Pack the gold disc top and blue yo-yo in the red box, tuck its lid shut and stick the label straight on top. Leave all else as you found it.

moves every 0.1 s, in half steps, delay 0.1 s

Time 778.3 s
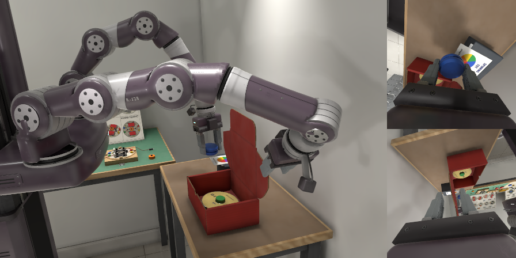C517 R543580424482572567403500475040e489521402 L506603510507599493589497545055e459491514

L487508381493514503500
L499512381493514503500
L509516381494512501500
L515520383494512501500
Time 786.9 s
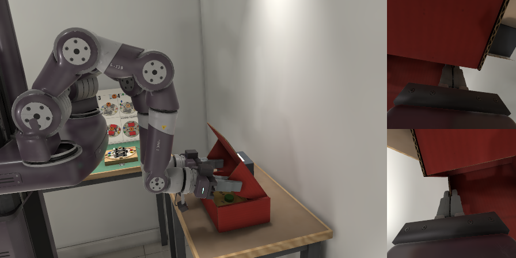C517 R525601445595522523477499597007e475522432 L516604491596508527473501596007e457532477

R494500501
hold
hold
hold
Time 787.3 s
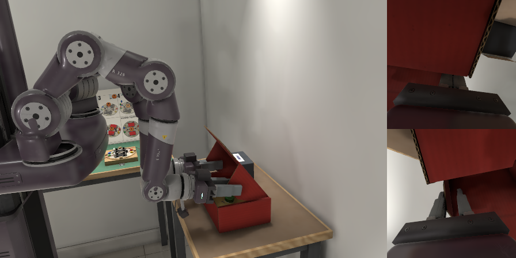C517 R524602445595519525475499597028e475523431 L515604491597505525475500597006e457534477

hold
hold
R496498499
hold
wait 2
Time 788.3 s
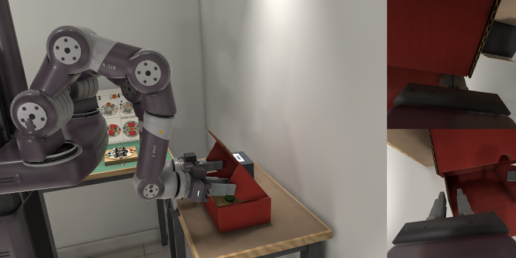C517 R517598441585531542456502590028e473512417 L515604491597505525475500597006e457534477

R512440474484446509500
R539430470475444501532
R555428471470446498500
R561430483466448497500
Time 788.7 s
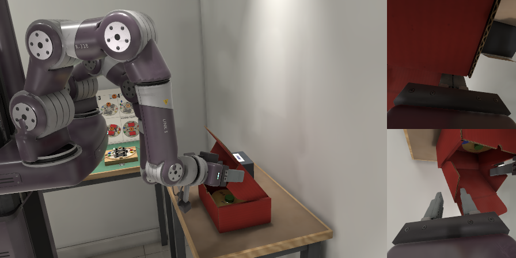C517 R524585435563543565425513565060e468494404 L515604491597505525475500597006e457534477

R559430509464448496500
R549434539467450499514
R525444571472450504500
R500456592474450509500
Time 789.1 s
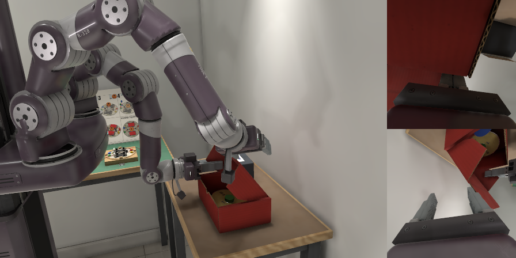C517 R534571443536560572407524527074e468485410 L515604491597505525475500597006e457534477

R480472602473452511500
R469480604473452511500
R464486601471454510500
R463488592473458511500
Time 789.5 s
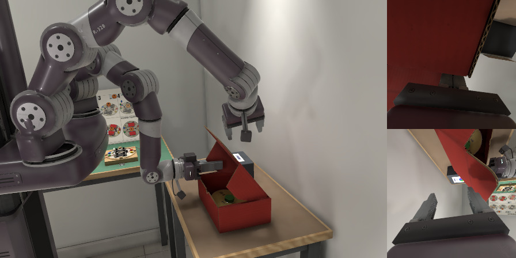C517 R529566465506576564402518487074e470482425 L515604491597505525475500597006e457534477

R475492558484474507500
hold
R496498501500498500500
hold
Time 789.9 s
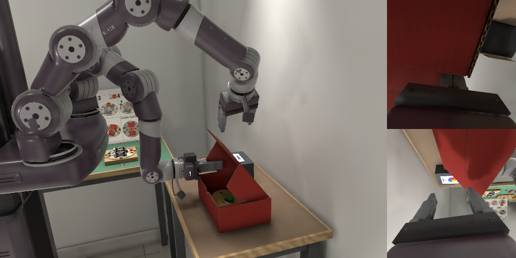C517 R526565472496581558404514475074e470483430 L515604491597505525475500597006e457534477

hold
R484502490500502500500
R470508479
R461516481500502500500
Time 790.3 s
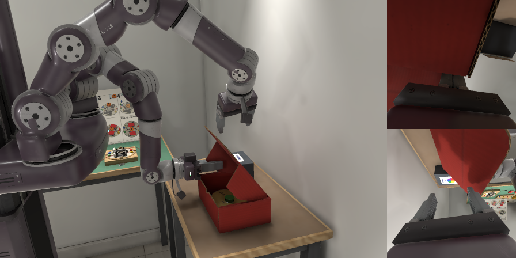C517 R523566470497581558404514476074e468481429 L515604491597505525475500597006e457534477

R462524488
R467534493500500500500
R473540494
R480544496
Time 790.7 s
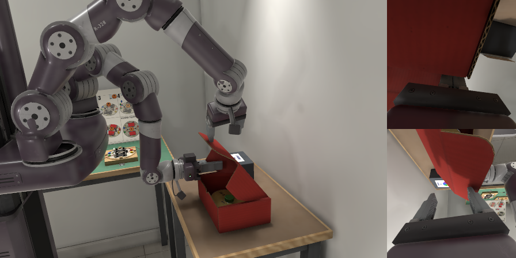C517 R516573468498581559404514476074e467481428 L515604491597504525475500597006e457534477

R486548497
R494548501
R500548502
R505544503
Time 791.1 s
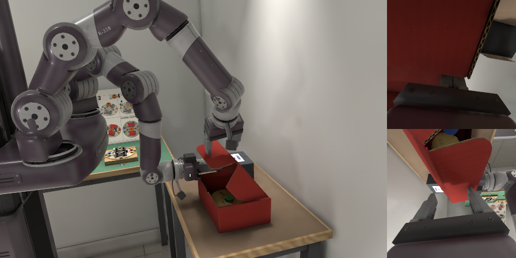C517 R515583468497581559404514476074e471486428 L515604491597504525475500597006e457534477

R511538505498500500476
R517532506
R519524506 L498498500500500500515
R509518504500500498500 L498496502
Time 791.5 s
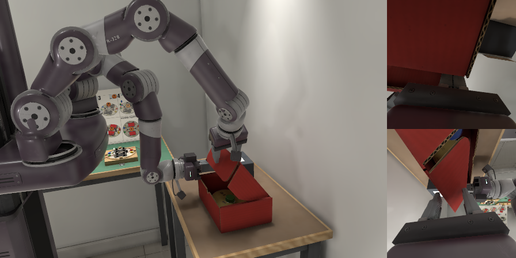C517 R519590468497581558404513476051e475492429 L515604491597505525475499597014e457534477

hold
L497498503
hold
hold
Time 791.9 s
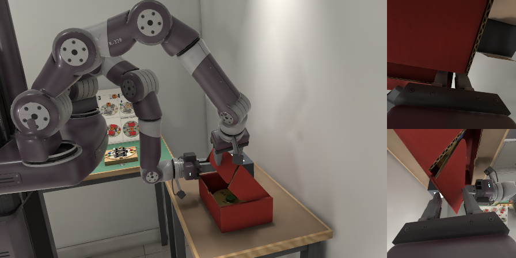C517 R519591468497581559404514476050e476492429 L515604492597505525475500597021e457533477

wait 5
L496498501
hold
L498498502
hold
hold
L464498494500510500500
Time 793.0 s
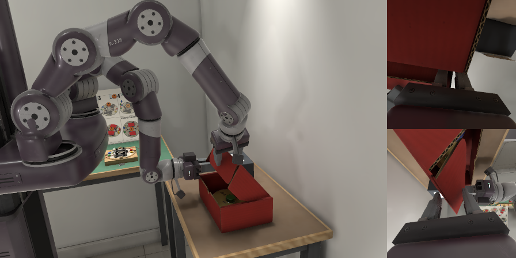C517 R519591468497581559404514476050e476492429 L515604492597505525475500597021e457533477

L431496489500522500508
L425492496506528501500
L437494507516528503500
R493506503501500494500 L455494519536522506500
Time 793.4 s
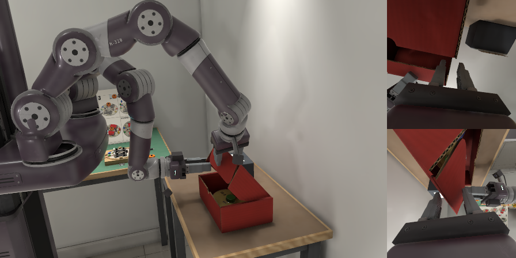C517 R519591468497581559404514476051e476493429 L502603490599506510491496599029e454533478

R485514501503500488500 L473494531553514510500
R478522497504500482500 L490498537563506512500
R476526497507500479500 L504506540565504512500
R476528497507500479500 L510512539565504512500
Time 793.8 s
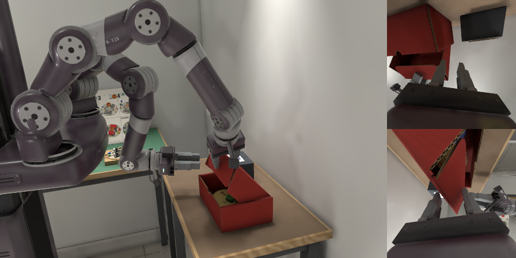C517 R516594468506579561406525476051e474492428 L497603497599513504502457590029e459531486

R478528497504500480500 L511516541563504514500
R480528496502500482500 L507518542562504516500
R484524497503500486500 L507518542564504516500
R486520497502500490500 L509520543564506518500
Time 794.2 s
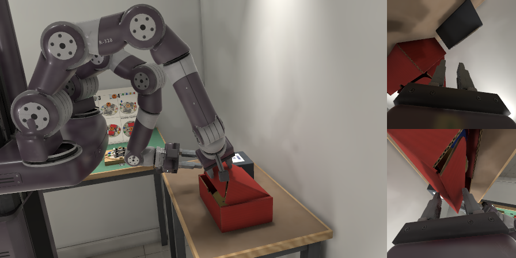C517 R513600467517575564411539478051e472496427 L500607506597521509512420559029e463531495

R488518497 L511518541562506518500
R490516500499502504500 L511518543562506518500
R490512500497502514508 L508516541558506517500
R490510500493500523500 L503508525537504510500
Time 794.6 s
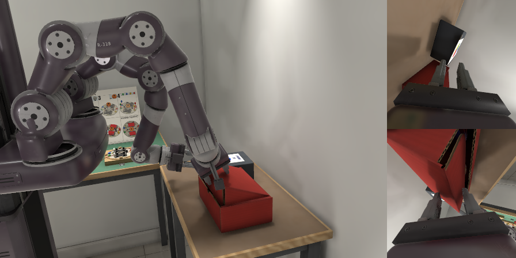C517 R511604466518575564411540478054e473498427 L503611515595528516525405516029e466530503

R490508500491498531510 L500502508
R484512497492498537500
R482514496490500537500 L498498500
R484516497491500533500
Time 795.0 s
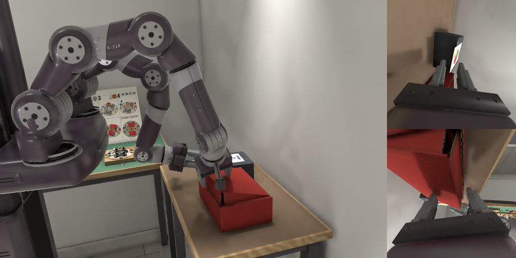C517 R508606466499580559404517476070e478499428 L503612517594529518528404505029e467531503

R488516497492500529500
R492514498493500521500
R494512499497500516500
R496510499
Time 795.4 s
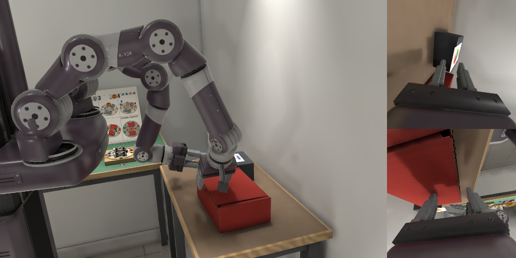C517 R507609466484582555403498476070e482504430 L503612517594529518528404505029e467530503

R498508502
R498506502
R498506502498500502500
hold
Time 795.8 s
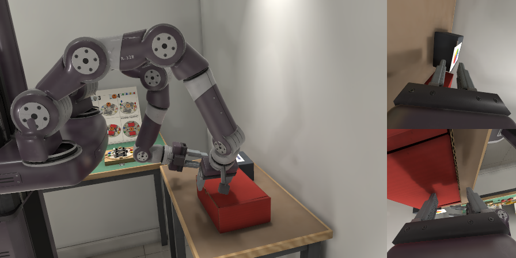C517 R507610466483582555403496476069e482504430 L503612517594529518528404505029e467531503

hold
R508482500500500502461 L518500502501502496500
R523462499 L536502504502502490500
R543460499500498498500 L538502506503500488500
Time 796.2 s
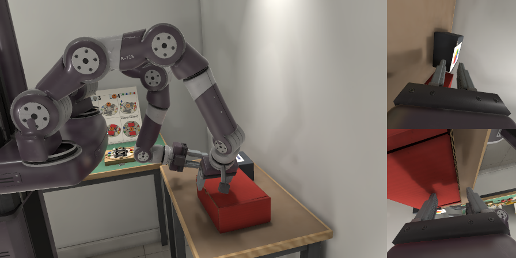C517 R508608465483582555403495476052e481502429 L506612517595527517526404505029e467532505

R554474497 L527502506502500490500
R562482495501498496500 L518500502
R566486496501498496500 L510498500500500498471
R566488496503498497500 L504500501
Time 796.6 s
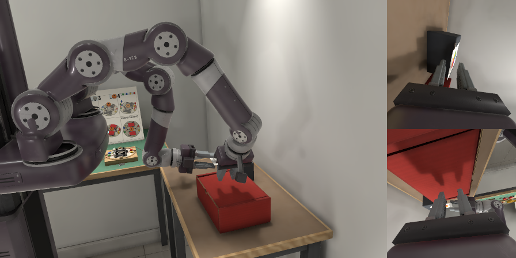C517 R521602465483582555403497474030e485506428 L512613518596521517521402503029e468534506

R562488497503498497500 L502500502
R537492498
hold
hold
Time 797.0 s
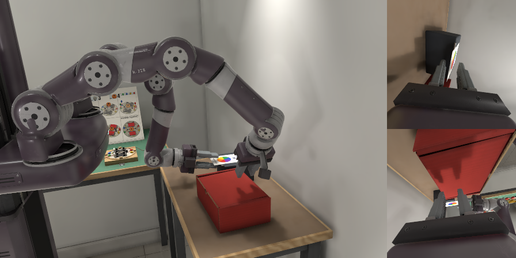C517 R532601464483582555404498473030e487511428 L513613518596521517521402503012e468534507

hold
hold
hold
R506496499500500500470 L496496501499500504500
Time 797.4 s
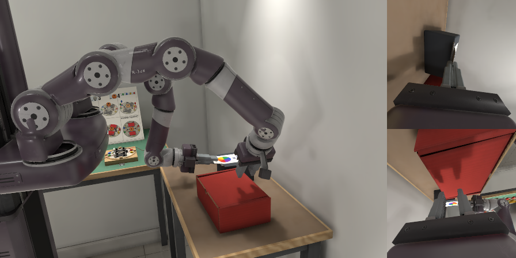C517 R532601464484582555404499473030e487511428 L513612518596520517519402503000e468535507

R515494499 L494490501
R519492498498500498500 L496480499
R517490498 L496472499
R517490498 L498466500
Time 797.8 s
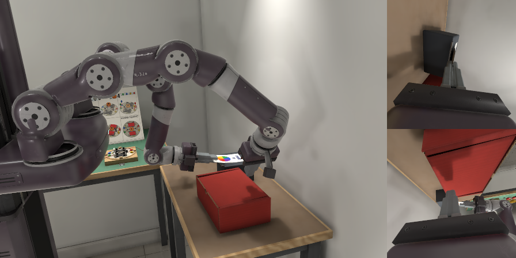C517 R535600464484582555404499473000e488514427 L513610518596522517521402504000e468530506

R519492498 L500464500
R518494500 L500458500
R519492498 L496452499
R517492498 L491444494
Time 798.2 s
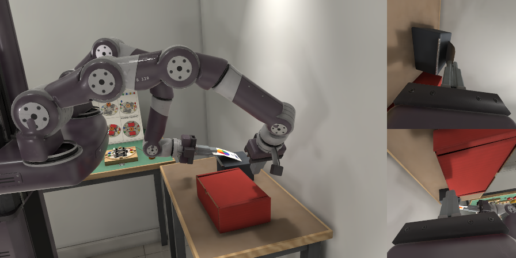C517 R540598463484582555404499473000e489517427 L512601518596522517522402504000e467521506

R517492498500500498500 L490442481
R519492498 L495464450500498500500
R517494498 L499486420500496500500
R509496498e504518499 L502500406500496498500e480500395
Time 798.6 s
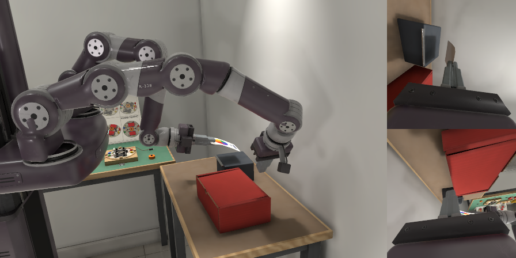C517 R544597463484582555404500473000e491522427 L511592511596522518522403504000e462512494

L502504404500496498500
L500506406498494500500
L500504406
L500504406500496500500
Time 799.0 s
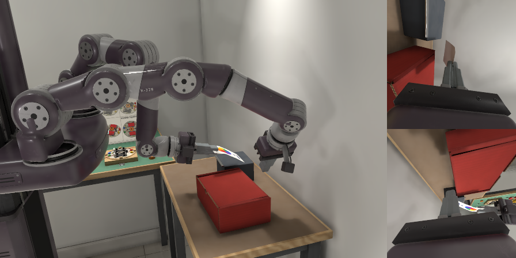C517 R545596462484582555404500473000e491522427 L512593490595522522521402505000e455513474

L502506406500496500500
L502506408500496502500
L500504414500496502500
L499502447
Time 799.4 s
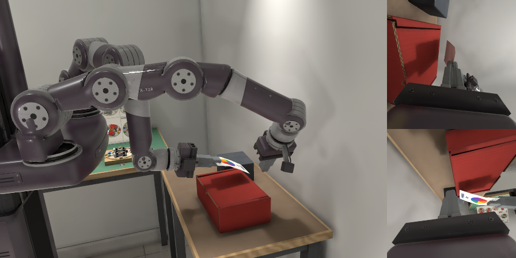C517 R545596462485582555404500473000e491523427 L513595469594522526521402505000e448516462

hold
hold
L497498503
hold
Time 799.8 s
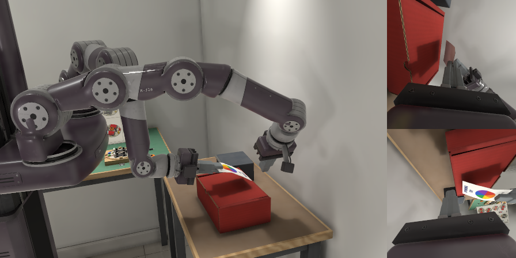C517 R545596463485582555404500473000e491523427 L513595465594522526521402506000e447516461

hold
hold
R496498501
hold
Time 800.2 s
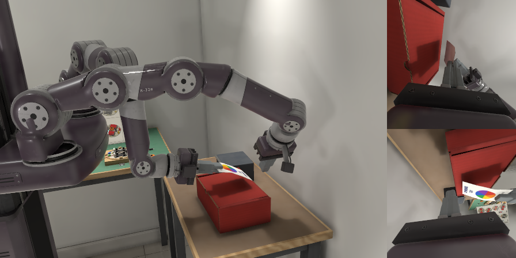C517 R545596462485582555404500473000e491522427 L513595465594522526521402506000e447516461

hold
R481508512 L503510503500500498500
R467516521 L506522501
R462518524 L502528502
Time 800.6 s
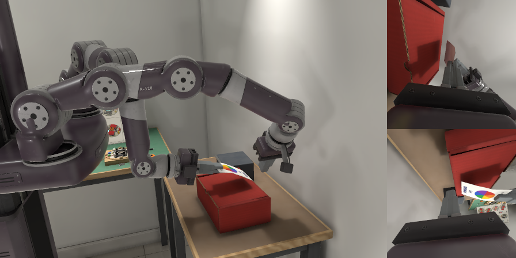C517 R543598464485582555404500473000e490519428 L514597465594521526521402505000e448519460

R462518524 L494530501497500503500
R460520524 L486532499495500515500
R460520524500500500500 L482532496492500527500
R462518524 L482528496491500531500
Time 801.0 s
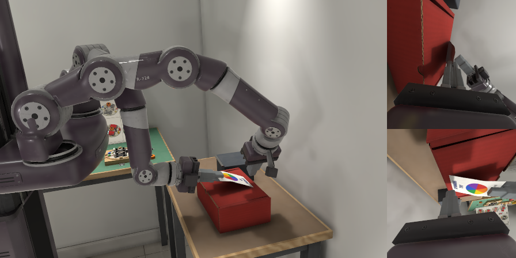C517 R535603469485582555404500473000e488515431 L513604464592529526528404508000e448520460

R466520523 L486522499492500529500
R478530516 L492512500493500521500
R490534506 L494504501497500512514
R496522501 L496498499
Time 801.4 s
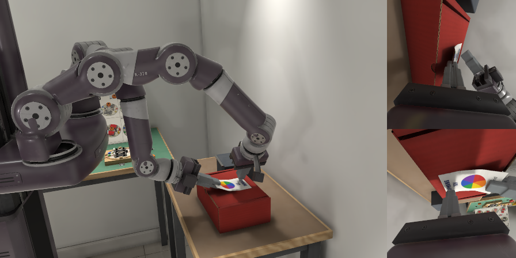C517 R529609473485582555404500473000e488517433 L510609464585546524544411513000e448516462

R496506499 L494492499
R494494499500500500500 L482486496500500502500
R484480497 L471478500497500505516
R459478491 L474466527496500507500
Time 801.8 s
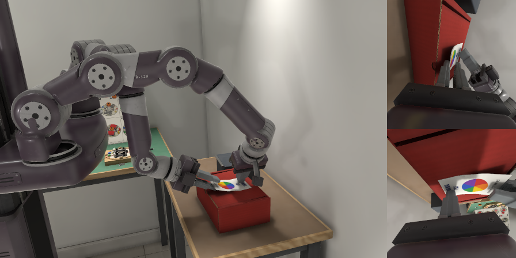C517 R529609473485582556404500473000e487514433 L508607463584548523546412513028e446512461

R438490484 L479456561498500510500
R455512490 L482452582498500510500
R482526498 L489452590498498508500
R496520501 L493454590498498510500
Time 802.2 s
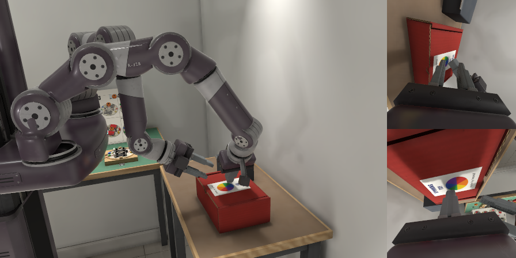C517 R519609470485582556404501473000e485510432 L503598476581554522552416515030e447497473

R498504502 L492456584498498508500
R494492501 L492472554499498504500
R486478497
R463478490
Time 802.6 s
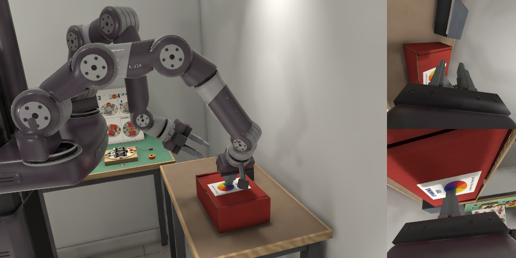C517 R519609470485582555404500473000e484508432 L502591490578559521556419516030e447489482

R442492483
R455512488 L496498501500500500500
R482524498 L497498503
R498518502
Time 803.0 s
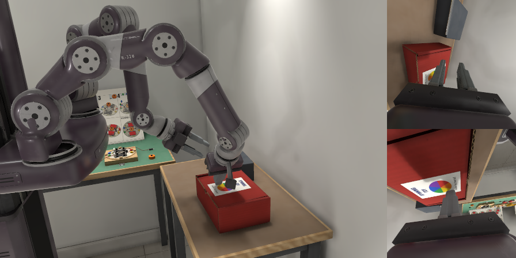C517 R510610467485582556404500473000e482506431 L501590490578559522556419516030e447489483

hold
R498504500
hold
R498500500 L499498504500500500540
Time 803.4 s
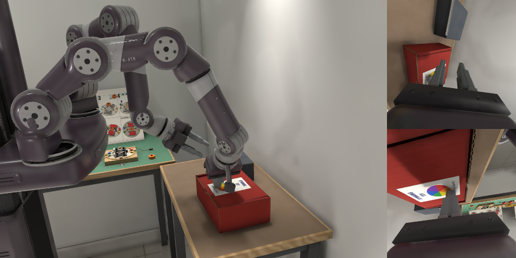C517 R510611468485582556404500473000e482506431 L501590490578559522556419516030e447489483

R498480500 L497494524500500500540
R501456494500500500540 L494490548500500500532
R511440468500500500540 L492490558
R521434439500500500540 L489490559
